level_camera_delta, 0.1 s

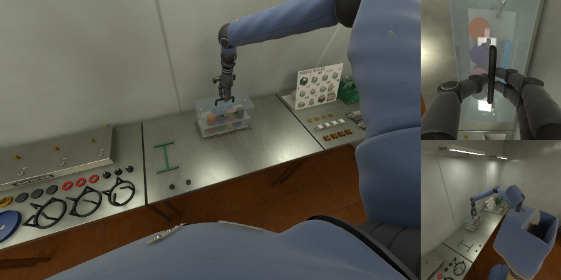R 91 619 770, 1 100 3, -29 -3 96, 7, tips 0 -14 176, 15 15 178, -15 16 178. Base. Head -2 54. Camera 885, 0 81 58, 100 0 0

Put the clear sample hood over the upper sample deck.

R500500500501501500493t500527484i500474488m500475488 B500500500 E500500
